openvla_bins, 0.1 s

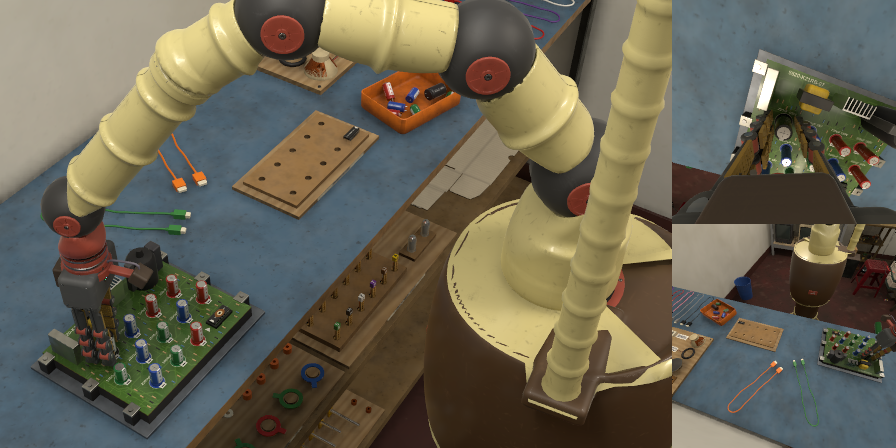R -347 178 1473, -1 72 69, 19 -67 71, 35. Camera 1961, 1 -73 -69

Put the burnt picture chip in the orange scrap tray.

128 121 122 128 128 128 67
